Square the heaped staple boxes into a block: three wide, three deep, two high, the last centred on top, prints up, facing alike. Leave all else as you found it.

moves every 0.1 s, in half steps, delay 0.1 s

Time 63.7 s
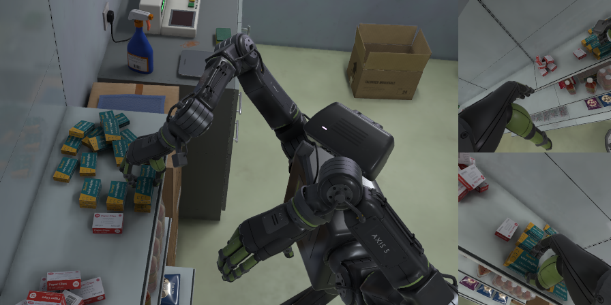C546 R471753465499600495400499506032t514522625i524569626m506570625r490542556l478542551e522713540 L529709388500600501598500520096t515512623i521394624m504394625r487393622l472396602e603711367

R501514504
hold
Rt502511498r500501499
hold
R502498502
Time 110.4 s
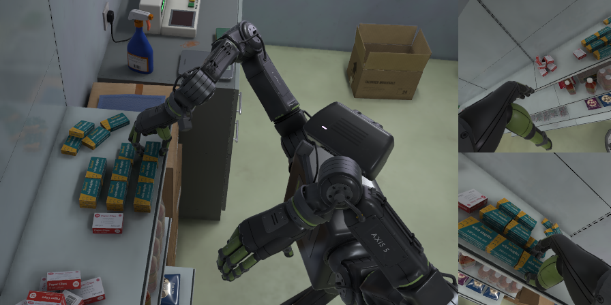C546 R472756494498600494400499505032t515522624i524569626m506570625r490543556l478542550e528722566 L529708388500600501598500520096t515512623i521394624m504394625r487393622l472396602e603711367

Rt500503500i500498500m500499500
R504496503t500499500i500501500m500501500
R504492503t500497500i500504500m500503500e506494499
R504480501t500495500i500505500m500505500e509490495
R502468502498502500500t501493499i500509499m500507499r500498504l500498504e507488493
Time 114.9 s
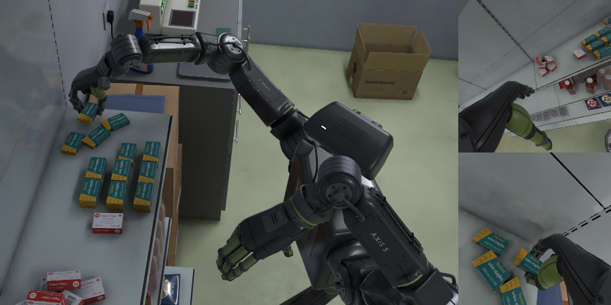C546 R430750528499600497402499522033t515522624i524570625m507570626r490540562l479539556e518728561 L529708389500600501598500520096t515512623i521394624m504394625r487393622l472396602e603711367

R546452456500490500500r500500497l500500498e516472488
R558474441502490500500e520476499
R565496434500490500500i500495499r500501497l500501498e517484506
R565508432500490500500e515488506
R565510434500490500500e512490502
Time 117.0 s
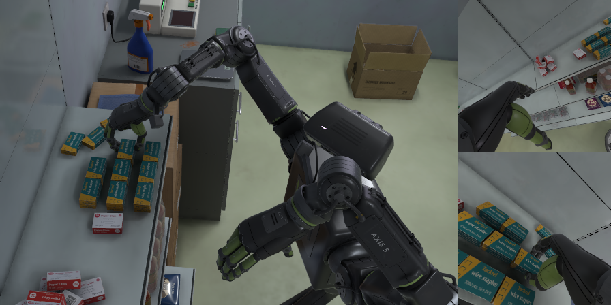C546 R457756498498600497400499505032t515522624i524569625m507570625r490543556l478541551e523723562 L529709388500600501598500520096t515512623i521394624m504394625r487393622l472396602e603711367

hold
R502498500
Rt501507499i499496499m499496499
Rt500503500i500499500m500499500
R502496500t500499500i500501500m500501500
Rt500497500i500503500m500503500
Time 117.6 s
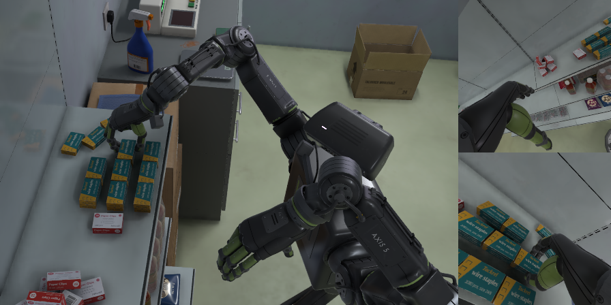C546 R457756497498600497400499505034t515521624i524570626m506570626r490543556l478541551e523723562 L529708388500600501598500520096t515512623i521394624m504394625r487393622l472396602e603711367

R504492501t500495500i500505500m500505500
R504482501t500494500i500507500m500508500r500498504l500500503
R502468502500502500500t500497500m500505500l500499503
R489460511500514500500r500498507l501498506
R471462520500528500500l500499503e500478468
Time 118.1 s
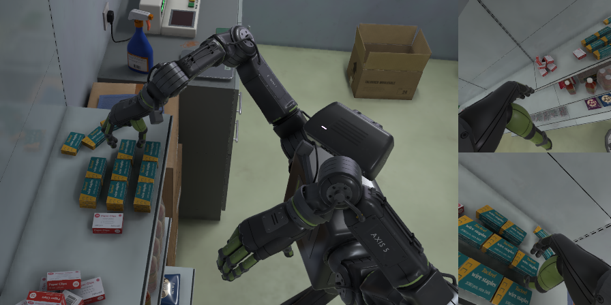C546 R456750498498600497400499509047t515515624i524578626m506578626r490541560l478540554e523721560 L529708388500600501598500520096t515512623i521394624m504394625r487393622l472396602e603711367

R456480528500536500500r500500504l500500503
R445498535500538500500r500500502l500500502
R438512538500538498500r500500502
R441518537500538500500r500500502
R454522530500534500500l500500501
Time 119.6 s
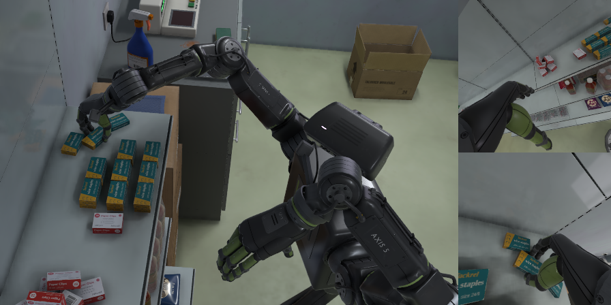C546 R436759510497600499416498554035t515520624i524571626m506571626r490541566l479539560e516722548 L529709388500600501598500520096t515512623i521394624m504394625r487393622l472396602e603711367

Rt500499500i500497500m500499500
Rt500504499m500498499l500500499
Rt501509498i499497499m500496498r500500497l500500498
R502498500t501512498i499496499l501500497
R502486502t501512498i499494498m500494498r500500497
R504472501500498500500r500500497l501501497
R507470493500486500500r500500497
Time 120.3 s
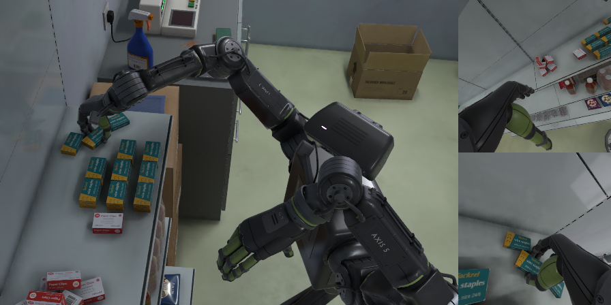C546 R436758510497600499416498554032t515521624i524569625m507569625r490540563l479539557e516722548 L529709388500600501598500520096t515512623i521394624m504394625r487393622l472396602e603711367

R508476485498472500500t501511498r500500497l500500498
R511484481498466500500r500500497l500500498
R511490477500466500500
R511494475500464500500r500501497l500501498
R510496473498464498500e503504510
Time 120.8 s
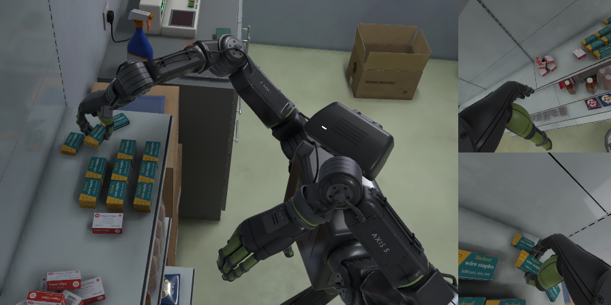C546 R438753505498600498406498533032t515521624i524569625m507569625r490540559l479539554e517722551 L529708388500600501598500520096t515512623i521394624m504394625r487393622l472396602e603711367

R511502475498466498500
R511504479498470500500i500495499r499501499l500501499
R508504489498480500500
hold
Rt500511498r500501499l500501499
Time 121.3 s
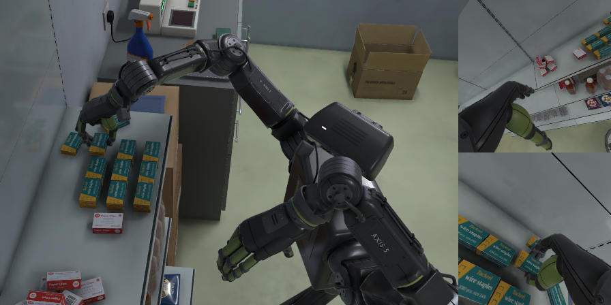C546 R440754499499600497400499505032t515521624i524569625m507569625r490542557l478541552e516724554 L529708388500600501598500520096t515512623i521394624m504394625r487393622l472396602e603711367

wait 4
R502498502
hold
R502498502
hold
hold
R503512496502502502500
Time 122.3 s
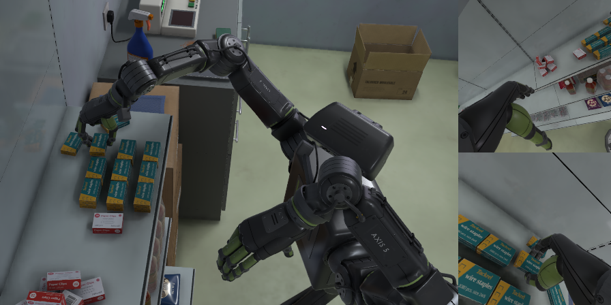C546 R440754499499600497400499505032t515521624i524569625m507569625r490543556l478542551e516724554 L529708388500600501598500520096t515512623i521394624m504394625r487393622l472396602e603711367

R501524490503502504500
R501524490
R503514494
R504504499t502511498
hold
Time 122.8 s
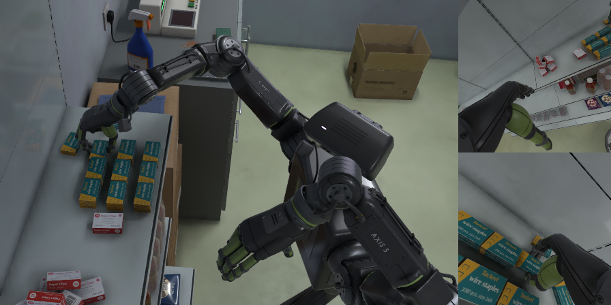C546 R439759497497600499400497506032t515521624i524569625m507569625r490543556l478542551e516725554 L529709388500600501598500520096t515512623i521394624m504394625r487393622l472396602e603711367

hold
Rt500506499i499498499m500497499
R502496500t499500500i500499500m500501500
Rt499498500i500502500m500502500
R502494500t499496500i500504500m500504500
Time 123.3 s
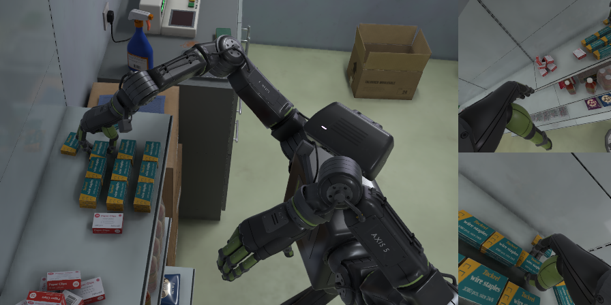C546 R440759497497600498400497506034t515520624i524569625m507570625r490543556l478542551e516725554 L529708388500600501598500520096t515512623i521394624m504394625r487393622l472396602e603711367

R504482503t500494500i500508500m500508500r500499502l500499501
R504470503t500495500r500497503l501497503
R504478501t500499500r500498506l500499504
Rr500499504l500499503
R502498502r500500503l500501504
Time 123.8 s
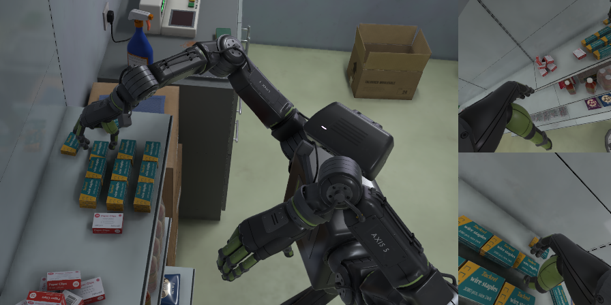C546 R440755497497600498400497506047t515515624i524577625m507578625r490540560l478540554e516724553 L529708388500600501598500520096t515512623i521394624m504394625r487393622l472396602e603711367

Rr500500502l501499504
R502498502r500500502l501499504
Rm499499500r500500502
R489492507498506498500t500488500i500512500m499511500r500500502
R464480515497514490500t500478500i500523500m500523500r500500502
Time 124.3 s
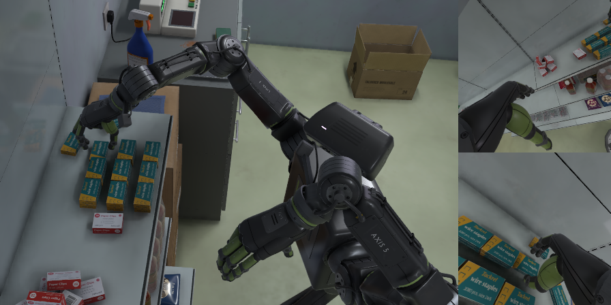C546 R440755497498600498400498506047t515516624i524578625m506578626r490540564l479539559e515724552 L529708388500600501598500520096t515512623i521394624m504394625r487393622l472396602e603711367

R451482518498518486500t500479500r500500502
R454496516500518488500
R468504512499512492500e485504460
Re494500481
R501496504
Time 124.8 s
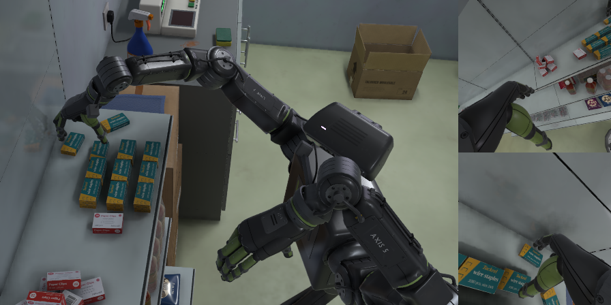C546 R429753501508600496402508520092t515493624i524600625m507601626r490540566l479539559e510725541 L528709388500600501598500520096t515512623i521394624m504394625r487393622l472396602e603711367

hold
hold
R500510502500502502500
R498520502
R500516502
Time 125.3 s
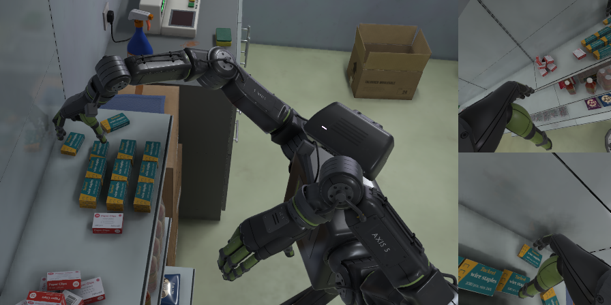C546 R429755501507600496402507520092t515493624i524600625m507601626r490540566l479539559e510726542 L529708388500600501598500520096t515512623i521394624m504394625r487393622l472396602e603711367

R506506503
R514500502
R518498500
R520498499
R520498499
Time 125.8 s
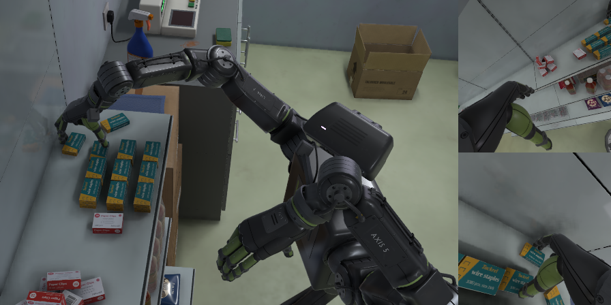C546 R431756501506600496402507520092t515493624i524600625m507601626r490540566l479539559e511726545 L529708388500600501598500520096t515512623i521394624m504394625r487393622l472396602e603711367

R512498500
hold
R500488500
R500480500
R502482502
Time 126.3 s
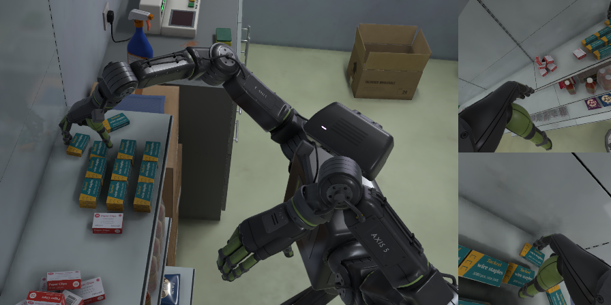C546 R433755501507600496402507520092t515493624i524600625m507601626r490540566l479539559e512725544 L529709388500600501598500520096t515512623i521394624m504394625r487393622l472396602e603711367

hold
hold
R502498502
Rt500505500i499494500m500495500
R498498500500500502500t500512500i499488500m500489500
R494496501i500488500m500489500
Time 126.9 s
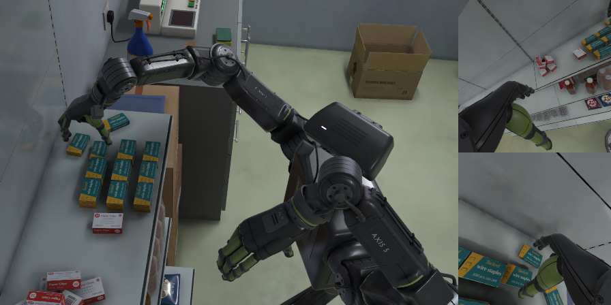C546 R432754501506600496402507520086t515496625i524597626m507598625r490540566l479539559e512725544 L529708388500600501598500520096t515512623i521394624m504394625r487393622l472396602e603711367

R492496501500500502500t500510500i500489500m500488500
R494496501501500504500t500511500i500488500m500488500
R494496501t500507500i500499500m500492500
R494496503501500504500i500499500m500499500r500500499
R494496503t500501500i500497500m500496500r500501500
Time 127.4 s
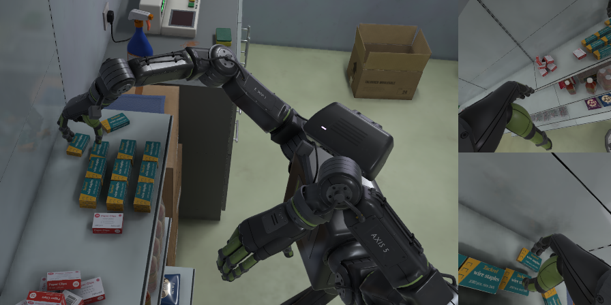C546 R430753501504600497402504520055t515512625i524582626m506581626r490540566l479539559e511725543 L529709388500600501598500520096t515512623i521394624m504394625r487393622l472396602e603711367

R494498503499500504500t500503500i500495500
R494498501t500503500i500495500r500500501
R496500501500500502500i500499500
R498500502502500502500t501507499i500496499m500496499r500500498l500500499
R498500502t500502500i500498500m500498500r500500499l501500500
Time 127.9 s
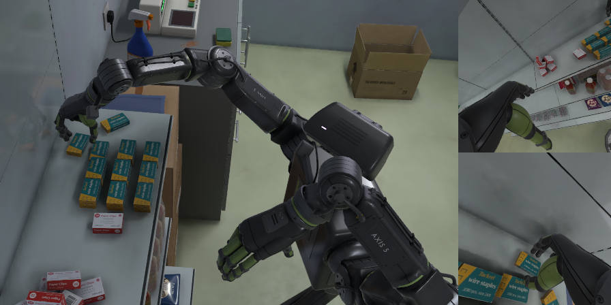C546 R428753501501600497402502520048t515515625i524578626m506578626r490540566l479539559e510726542 L529708388500600501598500520096t515512623i521394624m504394625r487393622l472396602e603711367

R498500502500500502500t500500499i500501500m500501500r499500500l500500501
R496500501499500504500t500498500i500502500m500502500r500500501l500500501
R496500503i500501500
R497500504
R500500502
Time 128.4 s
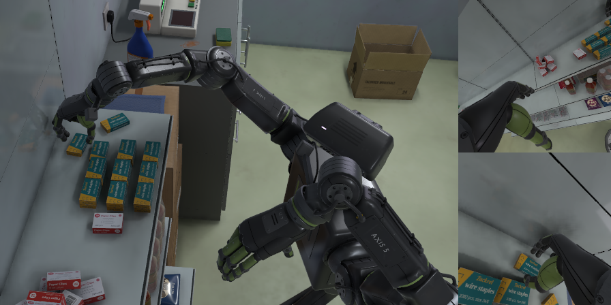C546 R426754501499600497402500520046t515516624i524578625m506577625r490540566l479539560e510726542 L529708388500600501598500520096t515512623i521394624m504394625r487393622l472396602e603711367

hold
hold
hold
R502518500t500505500i500495500m500495500e501500504
R502534500500498502500
R502528502t500505500i500495500m500495500
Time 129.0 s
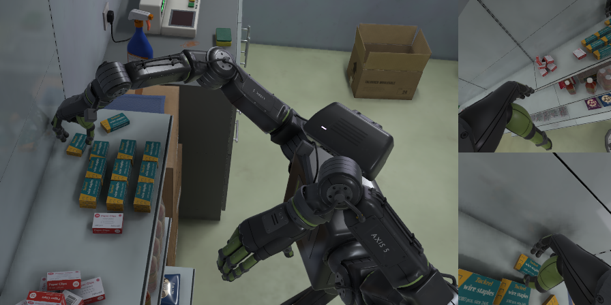C546 R426757501499600498402500520042t515518624i524575625m506575625r490540566l479539560e510726544 L529708388500600501598500520096t515512623i521394624m504394625r487393622l472396602e603711367

Rt500504500i500495500m500495500
Rt500504500i500495500m500495500
Rt500499500i500498500m500498500
Rt500504499l500500499
R502496502t500509498i500498499m500498499r500500497l500500498
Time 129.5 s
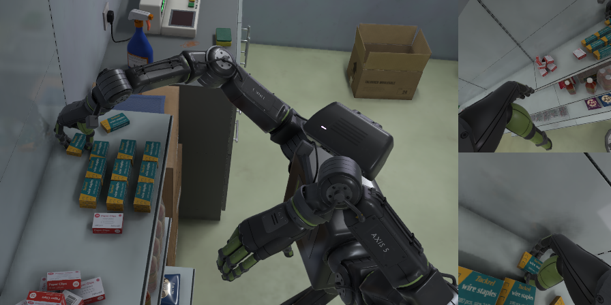C546 R425759501498600497402499520035t515520625i524570626m507570625r490540566l479539560e510727544 L529709388500600501598500520096t515512623i521394624m504394625r487393622l472396602e603711367

R502484502t501511498i500497499m500497499l501500497
R506472501t501511498i499495499m500495498r500500497
R521460495500494500500i499494499r500500497l501501497
R538454489500488500500t501509498r500500497
R556458485500486500500r500500497l500500498
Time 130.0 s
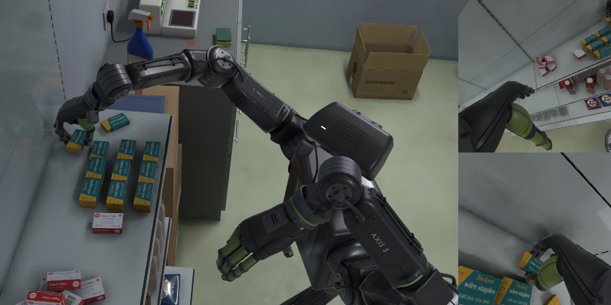C546 R428753500499600497401499517032t515523624i524570625m507570625r490540562l479540556e512725544 L528709388500600501598500520096t515512623i521394624m504394625r487393622l472396602e603711367

R563468484500486500500r500500497l500500498
R550492488500486498500e519488523
R531512492500490498500r500501497l500501498
R514514498500494500500
R504506501500498500500
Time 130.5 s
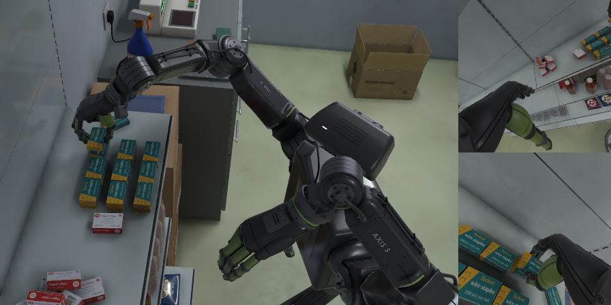C546 R440750496499600498400499506032t515523624i524570625m507570625r490540558l479540553e516722550 L529708388500600501598500520096t515512623i521394624m504394625r487393622l472396602e603711367

Rr499501499l500501499
hold
R504498501
R504512499500498502500r500501499l500501499
R503526494499498504500
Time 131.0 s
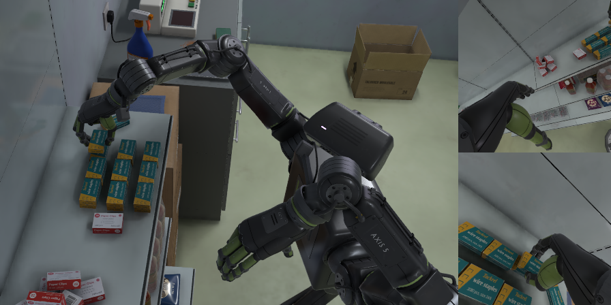C546 R440751496499600498400499505032t515523624i524570625m507570625r490542557l478541552e516723551 L529708388500600501598500520096t515512623i521394624m504394625r487393622l472396602e603711367

R503526496499500504500
R502514498
R502504500
hold
hold
